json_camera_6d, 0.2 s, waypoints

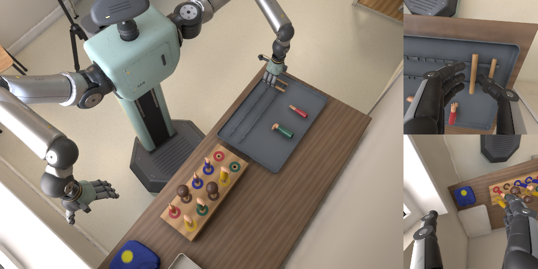R -339 218 1023, 6 44 90, 76 -60 24, 126, tips 0 -75 145, 23 74 147, 0 74 147, -23 74 147. L 355 -272 1659, 3 49 87, 61 -70 38, 21, tips 0 20 145, 23 -18 146, 0 -18 146, -23 -19 146. Base. Camera 1454, -6 -44 -90
{"right": {"position": [-0.339, 0.218, 1.023], "rotation": [-0.641, -0.672, 0.370, 0.765, -0.599, 0.237], "gripper": 0.126, "thumb": [0.000, -0.075, 0.145], "index": [0.023, 0.074, 0.147], "middle": [0.000, 0.074, 0.147], "ring": [-0.023, 0.074, 0.147]}, "left": {"position": [0.355, -0.272, 1.659], "rotation": [-0.792, -0.521, 0.319, 0.610, -0.698, 0.375], "gripper": 0.021, "thumb": [0.000, 0.020, 0.145], "index": [0.023, -0.018, 0.146], "middle": [0.000, -0.018, 0.146], "ring": [-0.023, -0.019, 0.146]}, "base": [0.000, 0.000, 0.000]}

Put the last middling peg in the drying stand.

{"right": {"position": [-0.339, 0.219, 1.023], "rotation": [-0.641, -0.672, 0.371, 0.765, -0.599, 0.236], "gripper": 0.126, "thumb": [0.000, -0.075, 0.145], "index": [0.023, 0.074, 0.147], "middle": [0.000, 0.074, 0.147], "ring": [-0.023, 0.074, 0.147]}, "left": {"position": [0.357, -0.274, 1.662], "rotation": [-0.792, -0.519, 0.322, 0.610, -0.700, 0.371], "gripper": 0.021, "thumb": [0.000, 0.020, 0.145], "index": [0.023, -0.018, 0.147], "middle": [0.000, -0.017, 0.146], "ring": [-0.023, -0.019, 0.146]}, "base": [0.000, 0.000, 0.000]}
